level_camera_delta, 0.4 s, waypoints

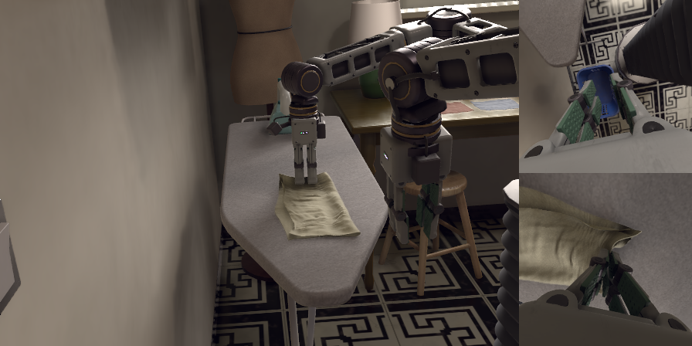R 74 502 1328, -1 100 -1, 4 1 100, 3. L 196 381 792, 4 98 19, 99 -6 12, 28. Camera 1415, -2 34 94, 100 7 0

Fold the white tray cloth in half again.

R507453476516497500497 L501500499500500500500
